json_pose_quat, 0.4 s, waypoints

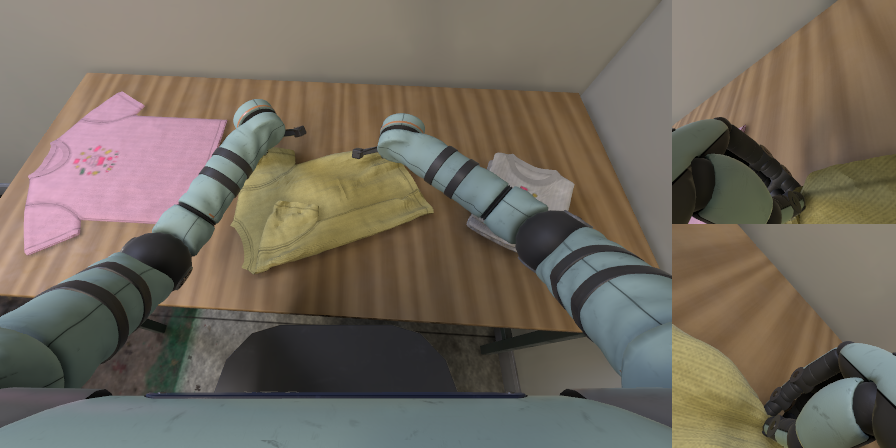R 600 -118 30, 8 -1 -100, 99 -11 8, 0, tips 12 38 102, 19 46 105, 4 45 104. L 606 178 34, 2 2 -100, -87 -50 -2, 0, tips 13 -38 102, 15 -48 105, 3 -45 103. Base. Head 0 58. Camera 98 0 609, 47 0 -88, 0 -100 0
{"right": {"position": [0.600, -0.118, 0.030], "rotation": [0.030, 0.743, 0.668, 0.024], "gripper": 0.000, "thumb": [0.012, 0.038, 0.102], "index": [0.019, 0.046, 0.105], "middle": [0.004, 0.045, 0.104]}, "left": {"position": [0.606, 0.178, 0.034], "rotation": [0.012, -0.865, 0.501, -0.004], "gripper": 0.000, "thumb": [0.013, -0.038, 0.102], "index": [0.015, -0.048, 0.105], "middle": [0.003, -0.045, 0.103]}, "base": [0.000, 0.000, 0.000], "head": [0.000, 1.011]}

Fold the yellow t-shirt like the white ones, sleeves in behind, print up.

{"right": {"position": [0.600, -0.118, 0.033], "thumb": [0.016, 0.058, 0.092], "index": [0.016, 0.029, 0.097], "middle": [0.004, 0.038, 0.101]}, "left": {"thumb": [0.016, -0.057, 0.091], "index": [0.017, -0.031, 0.097], "middle": [0.004, -0.039, 0.100]}}
